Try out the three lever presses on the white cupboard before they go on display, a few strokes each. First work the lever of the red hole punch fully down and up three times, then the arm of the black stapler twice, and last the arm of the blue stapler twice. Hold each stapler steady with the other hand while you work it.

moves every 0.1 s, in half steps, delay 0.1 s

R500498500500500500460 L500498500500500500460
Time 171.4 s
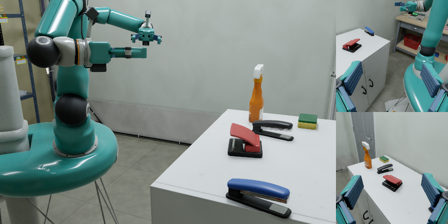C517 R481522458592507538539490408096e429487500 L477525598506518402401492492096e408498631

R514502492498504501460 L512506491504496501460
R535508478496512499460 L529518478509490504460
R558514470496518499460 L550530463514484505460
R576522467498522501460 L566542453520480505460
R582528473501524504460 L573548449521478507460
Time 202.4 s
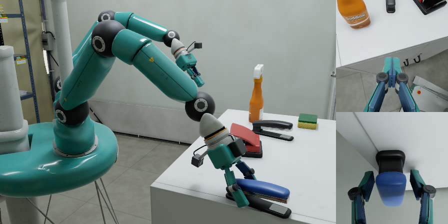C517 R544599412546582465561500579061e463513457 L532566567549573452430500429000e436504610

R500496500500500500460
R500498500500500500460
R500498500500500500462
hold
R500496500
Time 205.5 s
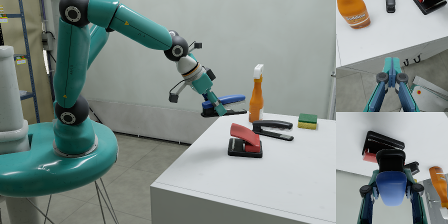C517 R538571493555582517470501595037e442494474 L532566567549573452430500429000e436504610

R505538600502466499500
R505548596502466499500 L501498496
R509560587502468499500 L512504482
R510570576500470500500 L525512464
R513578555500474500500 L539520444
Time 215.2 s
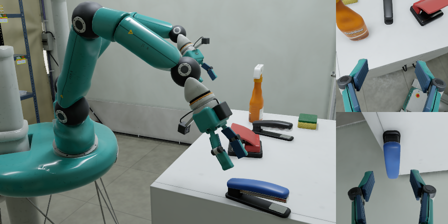C517 R536575418546582465560500580068e448500465 L538561559548573452430500429081e441507604

R498436501
R500460500
hold
hold
hold
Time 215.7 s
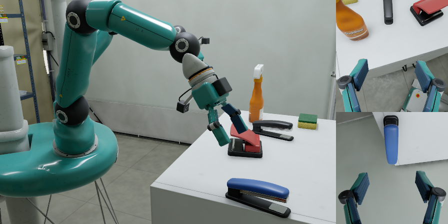C517 R536566418546582465560500580079e446498466 L538561559548573452430500429080e441507604

hold
hold
hold
R499498498
hold
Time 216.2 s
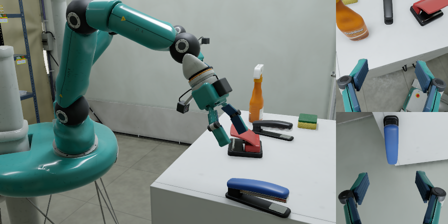C517 R536566418546582465560500580079e446498466 L538561559548573452430500429080e441507604

hold
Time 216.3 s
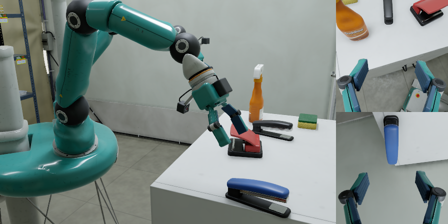C517 R536566418546582465560500580079e446498466 L538561559548573452430500429080e441507604

hold
hold
hold
hold
hold
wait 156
done
